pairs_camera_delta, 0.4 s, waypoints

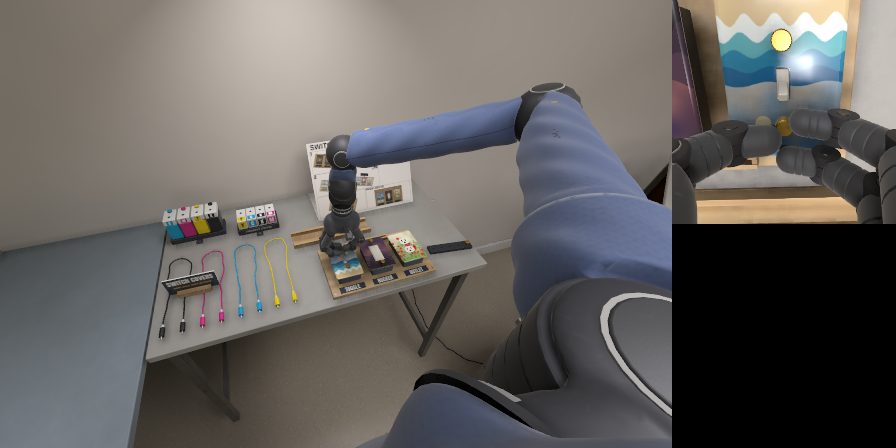R 17 90 947, 0 73 69, -98 14 -15, 0, tips 0 -13 158, 15 13 160, -15 5 157. Base. Head -32 43. Camera 1636, 0 -73 -69

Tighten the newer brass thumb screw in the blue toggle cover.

position x=+6 y=+0 z=-2 rotation rx=-0.1 ry=+33.1 rz=+31.3 thumb thumb_x=+0 thumb_y=+6 thumb_z=-4 index index_x=+0 index_y=-8 index_z=-3 middle middle_x=+0 middle_y=-1 middle_z=+0 | base forward=+0 left=+0 turn_left=+0.0
